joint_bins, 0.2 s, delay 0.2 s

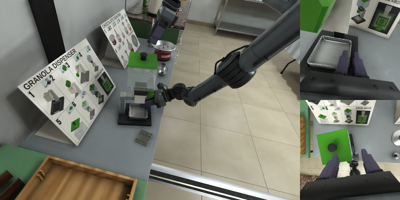R joints 97 0 -104 93 -72 -15 -10, 484 80 405, 35 8 -93, 21 -98 0, 60. L joints 26 2 -105 37 47 -48 -97, 495 95 45, 85 20 -48, 23 -97 0, 16. Torso joints 613. Base. Camera 389 758 667, 8 -75 -66, -97 -20 11

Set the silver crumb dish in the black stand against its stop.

128 128 128 128 128 128 128 161 129 136 124 149 141 118 115 44 128 128 128 128
